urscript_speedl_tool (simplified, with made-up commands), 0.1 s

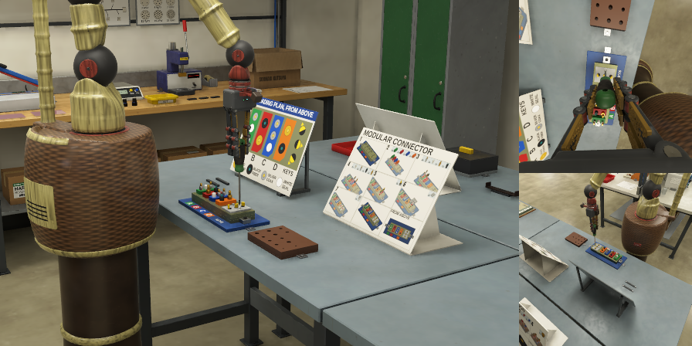R -59 491 2109, -1 100 0, -76 -1 -65, 31. Base. Camera 725, 0 26 97, 100 0 0

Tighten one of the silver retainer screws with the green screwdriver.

speedl(in_tool([0.002, 0.001, 0.029, 0.00, 0.00, 0.00]), a=5)
rq_move(255)
set_base([0.000, 0.000, 0.00])
